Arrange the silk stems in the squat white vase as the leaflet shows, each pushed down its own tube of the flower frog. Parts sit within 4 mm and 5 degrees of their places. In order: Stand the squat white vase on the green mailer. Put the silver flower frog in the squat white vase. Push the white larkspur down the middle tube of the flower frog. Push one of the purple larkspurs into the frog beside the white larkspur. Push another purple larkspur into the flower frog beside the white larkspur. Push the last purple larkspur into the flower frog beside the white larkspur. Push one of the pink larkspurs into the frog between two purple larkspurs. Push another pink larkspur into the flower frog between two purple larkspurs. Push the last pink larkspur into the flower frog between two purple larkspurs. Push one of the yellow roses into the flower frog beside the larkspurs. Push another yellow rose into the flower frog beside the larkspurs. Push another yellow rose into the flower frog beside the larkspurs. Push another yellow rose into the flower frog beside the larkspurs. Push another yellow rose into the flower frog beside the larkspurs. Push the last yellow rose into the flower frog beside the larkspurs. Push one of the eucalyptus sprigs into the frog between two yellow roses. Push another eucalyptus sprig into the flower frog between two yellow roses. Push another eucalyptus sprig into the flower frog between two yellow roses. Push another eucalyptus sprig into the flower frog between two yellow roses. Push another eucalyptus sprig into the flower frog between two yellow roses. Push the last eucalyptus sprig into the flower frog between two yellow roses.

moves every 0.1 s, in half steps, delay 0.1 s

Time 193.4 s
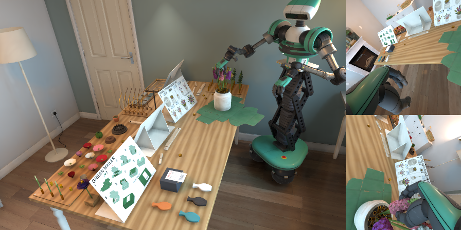C530 R580702759507597524403512477027t515526625i524568626m506568625r490543556l478542551e649674818 L662705655500600500594500535028t515475624i524432626m506431625r490460566l479461560e766684661

Rt500492500i500507500m500507500r500498503l501498502
Rm500506500r500499503l500499503
Rt500495500i500503500m500503500r500498506l501498505
Rl500499503
hold
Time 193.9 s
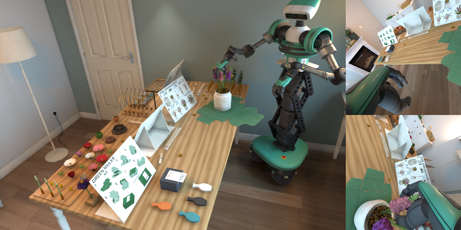C530 R580703759507597524403512477041t515519625i524575626m506575625r490542559l478541554e649675818 L662705655500600500594500535028t515475624i524432626m506431625r490460566l479461560e766684661

Rr500500502l500500502
R500494498r500500502
R500476494r500500502
R497456490r500500502l500500502
R495432484e478464480
